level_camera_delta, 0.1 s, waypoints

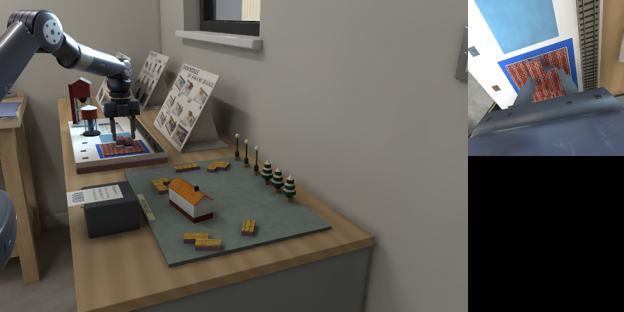R -368 380 1276, 1 100 -1, 91 0 41, 51. Base. Camera 452, 0 33 94, 100 -1 0

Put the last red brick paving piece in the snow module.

R500506501500498500494 B500500500
